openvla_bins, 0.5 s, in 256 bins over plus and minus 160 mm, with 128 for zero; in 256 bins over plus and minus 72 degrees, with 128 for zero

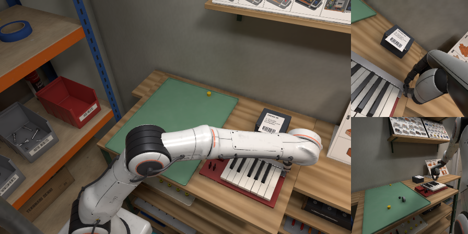R 413 172 975, 9 71 70, 53 -63 57, 1, tips 17 50 177, 27 81 179, 9 63 99, -14 58 88, -31 58 79. Base. Camera 1801, -9 -69 -71

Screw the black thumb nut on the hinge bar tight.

128 128 128 128 128 128 14 127 115 131 125 141 131 128 128 128 128 128 128 128 128 128 128 128 128
